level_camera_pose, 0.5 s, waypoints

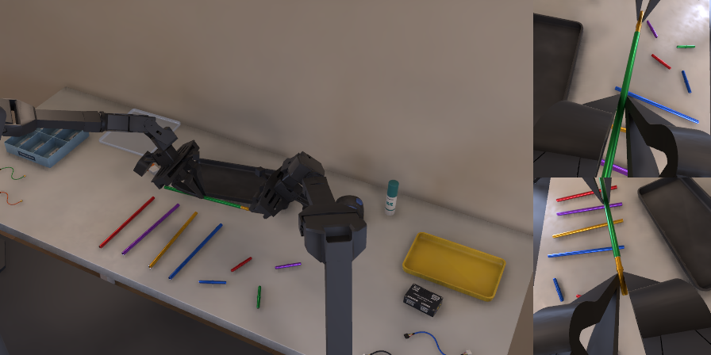R -35 1044 1127, -54 81 23, 39 0 92, 6. L -163 1048 1182, 54 81 -24, -39 -1 -92, 8. Camera 1144, 0 65 76, 100 1 0
R491761532446581523539500592006 L459762545554581476461499408008

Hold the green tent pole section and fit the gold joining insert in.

R489761532446581523538499592001 L459762545554581476460499408003
